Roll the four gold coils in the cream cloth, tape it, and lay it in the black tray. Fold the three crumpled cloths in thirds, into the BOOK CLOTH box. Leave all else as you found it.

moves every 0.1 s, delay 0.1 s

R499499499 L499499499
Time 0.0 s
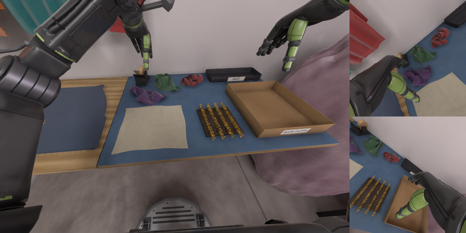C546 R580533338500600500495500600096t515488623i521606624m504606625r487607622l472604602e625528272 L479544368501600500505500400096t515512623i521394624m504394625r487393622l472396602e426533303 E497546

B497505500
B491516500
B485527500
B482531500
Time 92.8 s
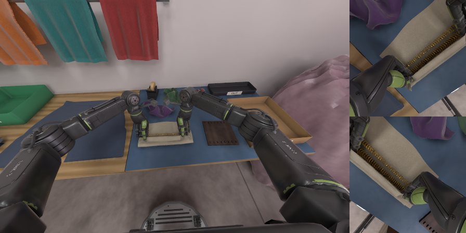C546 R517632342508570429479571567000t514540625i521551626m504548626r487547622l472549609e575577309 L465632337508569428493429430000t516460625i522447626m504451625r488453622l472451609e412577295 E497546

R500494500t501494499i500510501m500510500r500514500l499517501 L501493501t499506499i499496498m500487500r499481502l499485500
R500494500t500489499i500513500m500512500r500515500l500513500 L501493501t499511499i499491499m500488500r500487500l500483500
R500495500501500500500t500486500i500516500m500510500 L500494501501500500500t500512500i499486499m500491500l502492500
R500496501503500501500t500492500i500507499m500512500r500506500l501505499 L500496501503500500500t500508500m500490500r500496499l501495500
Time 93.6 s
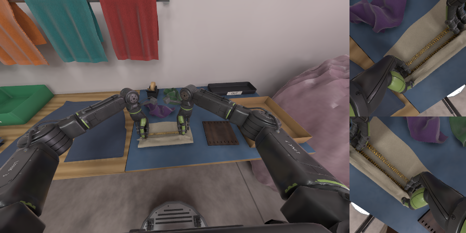C546 R517629343506573432479567571022t515528624i521565625m504565624r487565622l472567609e577576309 L465629338508573432493432427022t515471624i521435625m504435624r487435622l472433610e411576294 E497546

Lm500498501
R500501499500500500500
Rm500504502 Lm501499502
hold
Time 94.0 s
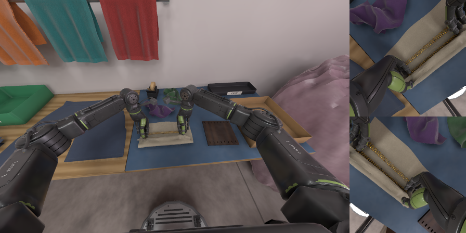C546 R517629343506574433479566572022t515529625i521565625m504567625r487565622l472567609e577576309 L465629339508574434493434425022t515471624i521435625m504433625r487435622l472433610e410576294 E497546

R501501498m500503502 Lm500500501
L500499499
Rm500502501 Lm500501500
Lm500501500
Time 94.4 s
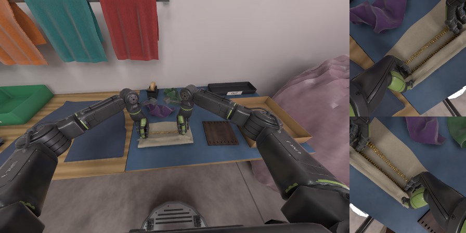C546 R517629343506575434479566572022t515529625i521565625m504567626r487565622l472567609e578575309 L465629338508574433493434425022t515471624i521435625m504433626r487435622l472433610e410576294 E497546

Rm500501501 Lm500501500
Lm500501499
hold
Rt500493500i500507500m500509500r500507500l500507500 Lt500508500i500492500m500493499r500492500l500492500
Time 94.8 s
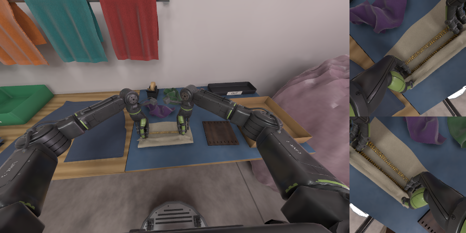C546 R517629343506574433479566572021t515529625i521565625m504566626r487565622l472567609e578576309 L465629338508574433493434425022t515471624i521435625m504434626r487435622l472433610e410576294 E497546

R501499498500500500500t500481500i500519500m500523499r500518500l499518500 L501497499t500519500i500480500m500485500r500483500l499481500
R501496498502501500500t500470500i500529500m501534498r500528500l499523499 L501495499502500501500t500530500i500470500m500472500r501475500l500473497
R500493499503501500500t500467499i500533499m501546497r501528501l499526495 L501491499504500501500t500529500i500470500m500464499r501474501l499476494
R500492498504501500500t500477498m501538495r500521500l501519493 L500489499505501501500t501520499m500468498r500479500l501485495
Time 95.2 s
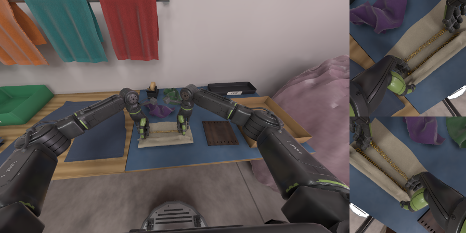C546 R517628343506576435479565573055t515512625i521583626m504580625r487583622l471584609e578575309 L466628338507575434493435425056t515489625i521416626m504420625r487418622l471414610e410575294 E497546

R500493498506501500500t500488497i500514497m501536492r500511499l501512494e509494499 L501488499506502501500t500513498i500492499m500485499r500487499l501491496
R501494499507500501500t500496499m500530492r500507499 L501491499508502501500i500496499m500498501r500491498
R500496499508500502500i500501500m500523494 L501494499509501501500m500503501r500495499l500497498
R500499498509500502500m500515495 L501497498509501501500
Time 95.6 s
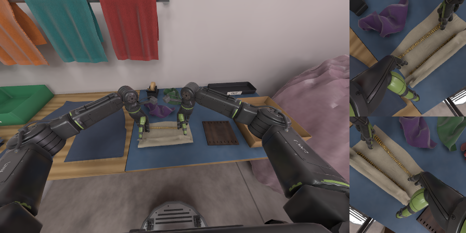C546 R517624344505581442480558579096t515488623i521604625m504616620r487604622l473601604e582572308 L466624339505581442493442419096t515511623i521397625m504391625r488396622l472398603e407574293 E497546

R500501497508499501500m501504499 L502498498509501500500
R500499497508499501500m500488506 L502498498509501500500
R500498498509499501500m500480508 L501498499509501500500
R500498498510499502500m499481507 L501499499509501501500l499496498
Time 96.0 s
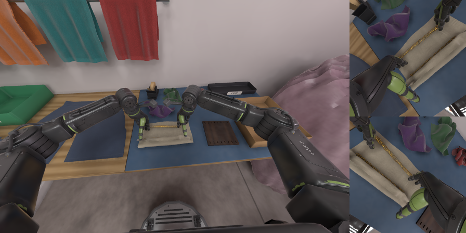C547 R517625343504588453478546586096t515488623i521606624m505626618r488607622l473601604e587573306 L466624339504588453492454412096t515513623i521396625m504394625r488393622l473399604e403574290 E497546

R501498498509499502500 L502499499509501501500e493498495
R500498498509499501500 L502499499510500500500
R500499499509499501500m500498500 L501498500510500500500
R500499498509499501500 L501499499509501500500
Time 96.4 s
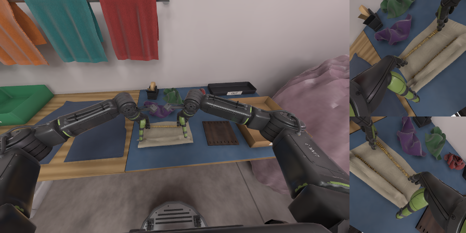C546 R517624343503594466476533591096t515488623i521606624m504607625r488607622l473601604e591573305 L466624339503594466491467406096t515513623i521396625m504394625r488393622l472396602e400573288 E497546

R501499498510500501500 L501499499509500501500
R500499498510500501500 L502499498509500501500
R500500498509499501500 L502500498509500501500
R501502498509500501500 L501502499509500501500
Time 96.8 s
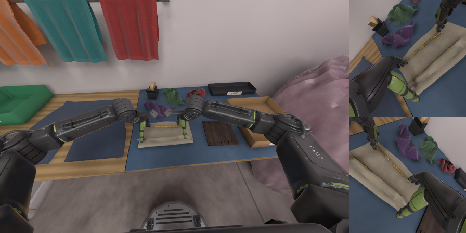C546 R517625344502598480475519595096t515488623i521606624m504606625r488607622l473601604e594575303 L467624340502598480491480402096t515513623i521396625m504394625r488393622l472395602e398574285 E497546

R500503498509500501500 L502503499509500501500
R500504498508500501500 L502503498509500500500
R500503499507500501500 L502503498508500500500
R500502498506500500500 L502502499506500500500
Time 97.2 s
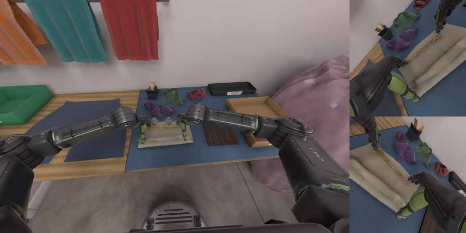C546 R517626344501600493475507597096t515488623i521606624m504606625r488607622l473601604e596577301 L467625340501600493491493401096t515513623i521396625m504394625r488393622l472395602e397577283 E497546

R500501499504500500500 L501501499503500501500
R500501499502500500500 L500500499502500501500
R501500499501500500500
hold
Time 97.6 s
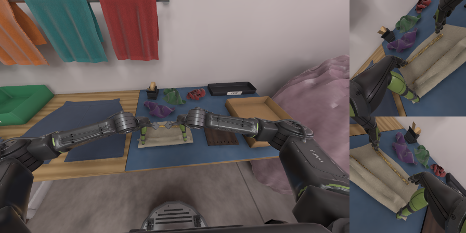C546 R516627344500600499475501597096t515488623i521606624m504606625r488607622l473601604e597578300 L468626340500600499491499400096t515513623i521396625m504394625r488393622l472395602e396578282 E497546

hold
hold
L500499499
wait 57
R499498500499501501500 L501498501499499499500
R498497502496502502500 L502498503497498497500
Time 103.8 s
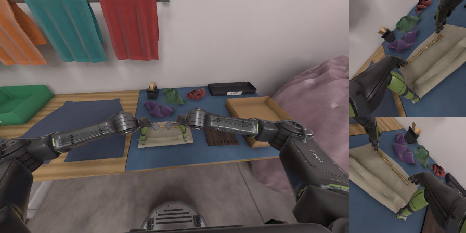C546 R517627344500600500475500597096t515488623i521606624m504606625r488607622l473601604e597578300 L468626340500600499492499400096t515513623i521396625m504394625r488393622l472395602e396578282 E497546

R497496504492503504500e496495504 L503497506493497495500
R496495505489504506500e496494504 L504496509490496493500
R496495506488505506500 L505495510489495492500
R496496506488505506500 L505495510490495492500
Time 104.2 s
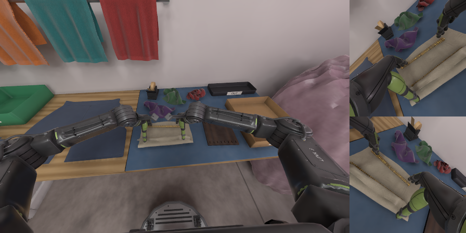C546 R515626346493599487480512597096t515488623i521606624m504606625r488607622l473601604e595577301 L469626343509599488496488401096t515513623i521396625m504394625r488393622l472395602e398577284 E497546

R495496506489504506500 L505496510491495493500
R496497506490504505500 L505497509491496493500
R497498506491503504500 L504498509492496494500
R497498505493503503500 L503498508493497495500
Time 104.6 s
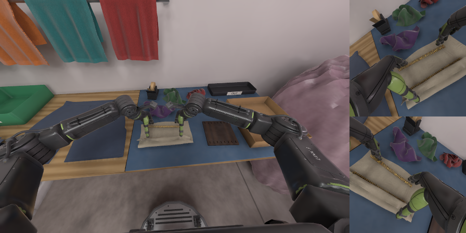C546 R512625348484595472484526595096t515488623i521606624m504606625r488607622l473601604e593577303 L472624347521594475501474403096t515513623i521396625m504394625r488393622l472395602e401577287 E497546

R498498505494503503500 L502498507495497497500
R498499505495502503500 L501499506496498497500
R499500504 L501499506
R499501504499501501500 L501501505499499499500
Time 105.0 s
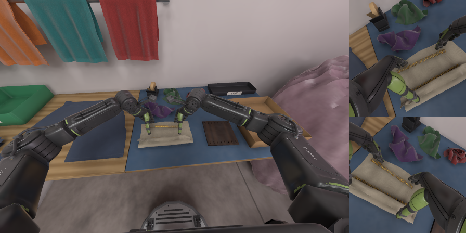C547 R511625350479591464486533593096t515488623i521606624m504606625r488607622l473601604e590577304 L473624350527591468502466406096t515513623i521396625m504394625r488393622l472395602e404577289 E497546

R500508503 L501508504
R500515503500500500500 L500515503e503504501
R500515502 L500514501
R500509501 L500509500
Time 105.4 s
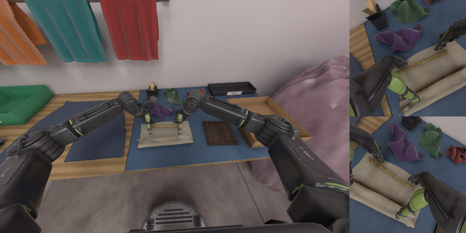C546 R511629352479591463486534593096t515488623i521606624m504606625r488607622l473601604e589579304 L473628352527591468503466406096t515513623i521396625m504394625r488393622l472395602e406578290 E497546

R501503499 L500504499
hold
R501499497 L500499496
R500499495 L500499495
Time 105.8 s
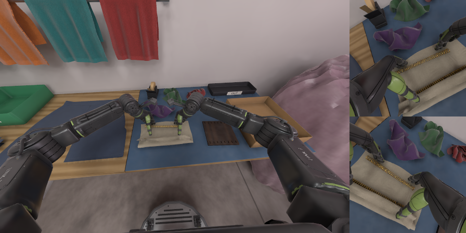C546 R511631352478591464486534593096t515488623i521606624m504606625r488607622l473601604e588580303 L473630352527591468503466406096t515513623i521396625m504394625r488393622l472395602e406579290 E497546

R500499494 L500499494
R501499494 L501499492
R501499493 L501499491
R501499492 L501499491
